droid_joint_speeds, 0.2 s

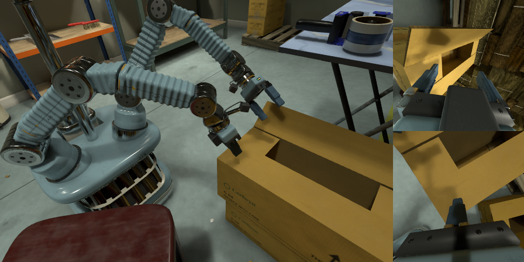R joints -52 61 -19 63 5 45 149, 577 243 488, 31 30 -90, 90 -40 17, 0. L joints 40 12 10 109 77 21 -27, 586 439 543, 84 -12 -53, 52 -10 85, 94. Torso joints 111. Camera 835 -176 983, -55 53 -64, 73 67 -7

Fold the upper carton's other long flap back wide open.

[-0.15, -0.69, -0.08, 0.89, -0.04, -0.24, -0.06, 0.57, -0.52, 0.39, -0.17, -0.43, -1.12, 0.08, 0.91, 0.00, 0.000]
